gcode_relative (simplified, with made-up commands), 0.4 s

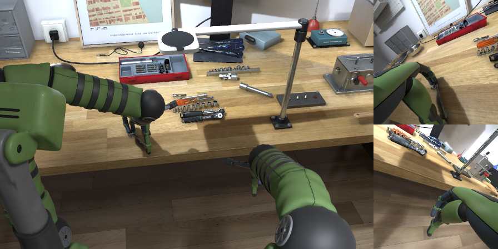R 553 -92 759, 1 -2 -100, 94 33 0, 26, tips 15 21 147, 23 61 144, 6 61 143. L 454 278 817, 2 5 -100, -31 -95 -6, 95, tips 15 15 144, 23 -95 144, 6 -95 144. Camera -140 -351 1628, 60 45 -66, 60 -80 0

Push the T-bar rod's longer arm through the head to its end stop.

T1 G91 G1 X-13.5 Y34.2 Z-51.3 A2.9 B-1.0 C15.2 S26.1
T2 G91 G1 X1.3 Y4.3 Z-0.3 A0.0 B0.0 C0.0 S81.7
T2 M100 (thumb) 0.0 -4.6 -2.5
T2 M100 (index) 0.0 5.6 0.0
T2 M100 (middle) -0.1 5.7 0.0
